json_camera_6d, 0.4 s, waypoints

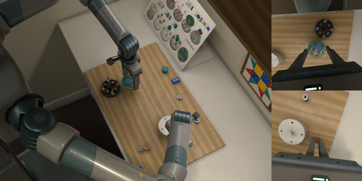R 173 246 1605, 2 52 85, 50 73 -46, 15. L -22 -48 1721, 3 51 86, -52 -73 45, 84. Base. Camera 1534, -2 -52 -86
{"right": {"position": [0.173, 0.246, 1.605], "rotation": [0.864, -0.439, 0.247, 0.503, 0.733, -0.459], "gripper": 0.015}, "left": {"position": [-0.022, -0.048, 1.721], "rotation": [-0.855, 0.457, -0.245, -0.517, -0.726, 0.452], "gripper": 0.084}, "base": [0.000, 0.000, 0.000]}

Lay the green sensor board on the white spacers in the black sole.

{"right": {"position": [0.173, 0.246, 1.605], "rotation": [0.864, -0.439, 0.247, 0.503, 0.732, -0.459], "gripper": 0.008}, "left": {"position": [-0.107, -0.046, 1.723], "rotation": [-0.974, 0.205, -0.093, -0.224, -0.833, 0.507], "gripper": 0.082}, "base": [0.000, 0.000, 0.000]}
